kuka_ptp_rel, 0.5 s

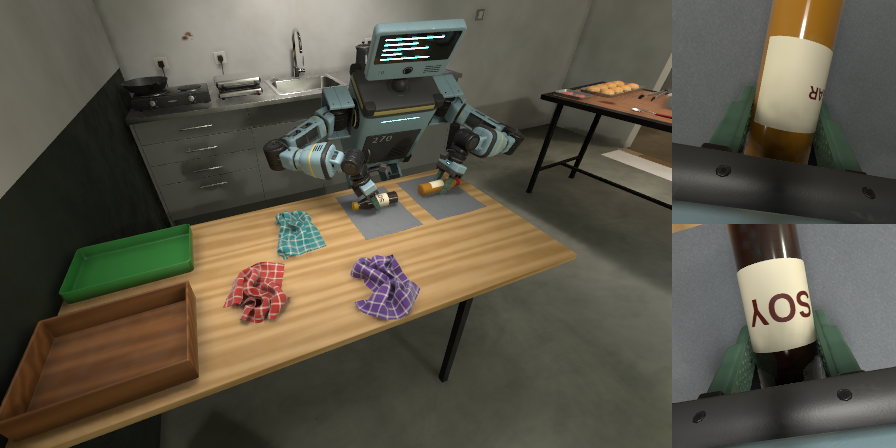R joints 100 62 -69 118 -83 76 -42, 450 -213 18, -3 42 -91, 100 8 1, 47. L joints 95 40 -65 124 -101 81 -7, 425 73 17, 3 -42 -91, -100 -9 1, 47. Torso joints 311. Base. Camera 1417 -605 681, -79 19 -59, 27 96 -4

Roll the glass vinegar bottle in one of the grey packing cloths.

R: PTP_REL {A1 -0.19, A2 -0.05, A3 -0.10, A4 -0.12, A5 -0.18, A6 -0.17, A7 -0.12}
R: GRIP(37.3)
L: PTP_REL {A1 -0.12, A2 -0.91, A3 -0.40, A4 -0.37, A5 -0.71, A6 -0.05, A7 0.45}
L: GRIP(37.2)
